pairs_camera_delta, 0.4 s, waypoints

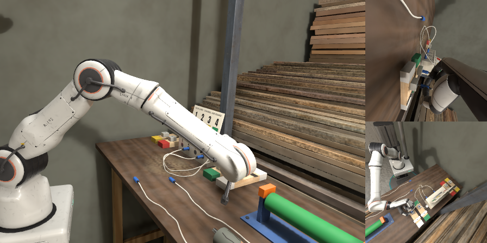R 204 157 940, 63 28 72, -66 -30 69, 0, tips 24 51 154, 26 79 157, 9 64 89, -15 61 80, -31 60 72. Base. Camera 443, 5 -97 -24

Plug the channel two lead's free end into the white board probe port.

position x=+0 y=+3 z=+1 rotation rx=+0.0 ry=+0.0 rz=-0.1 grip=+1 thumb thumb_x=+2 thumb_y=+12 thumb_z=-6 index index_x=+3 index_y=-12 index_z=-7 middle middle_x=+0 middle_y=+0 middle_z=+0 ring ring_x=+0 ring_y=+0 ring_z=+0 little little_x=+1 little_y=+0 little_z=+0 | base forward=+0 left=+0 turn_left=+0.0
